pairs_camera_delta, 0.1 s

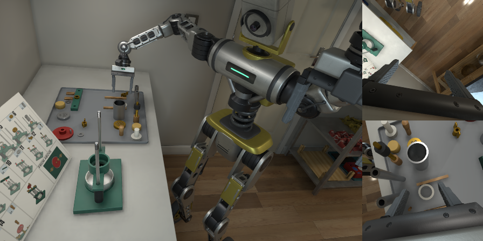R -295 -150 1236, -10 98 16, -98 -7 -19, 72. L 225 22 389, -17 80 57, 67 52 -53, 110. Base. Camera 739, 17 -80 -57

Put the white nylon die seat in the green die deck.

R: position x=-6 y=+29 z=+29 rotation rx=+0.3 ry=-1.1 rz=-0.8 | L: position x=+0 y=+0 z=+0 | base forward=+0 left=+0 turn_left=+0.0
